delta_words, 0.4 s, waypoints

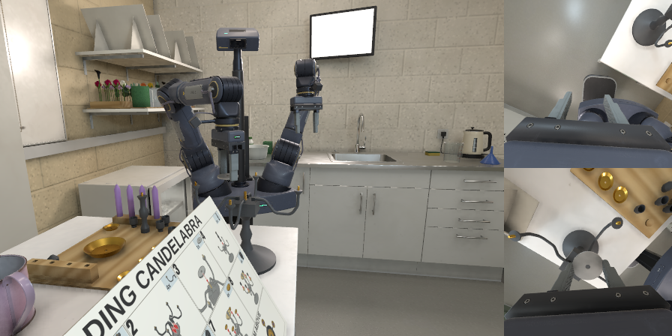R -67 179 790, 0 100 1, -51 -1 86, 53. L 204 86 1112, 2 99 -11, -97 0 -22, 60. Base. Camera 1330, 0 20 98, 100 1 0

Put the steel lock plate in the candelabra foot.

R right 25 down 10 near 27 ccw 2 close 10 L right 0
